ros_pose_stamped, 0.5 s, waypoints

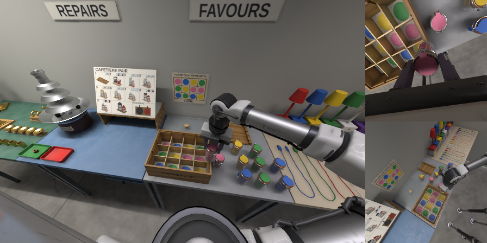R 588 1 970, 0 0 -100, -6 -100 0, 49. Base. Camera 250 26 1412, 70 23 -67, 31 -95 0
pose: {position: {x: 0.5884, y: 0.0015, z: 0.9701}, orientation: {x: 0.999, y: -0.032, z: -0.002, w: 0.002}}
gripper: {position: 0.0486}
base: {forward: 0.0000, left: 0.0000, turn_left: 0.000}

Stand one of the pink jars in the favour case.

pose: {position: {x: 0.6441, y: 0.1937, z: 0.9696}, orientation: {x: 0.969, y: -0.247, z: 0.000, w: -0.003}}
gripper: {position: 0.0388}
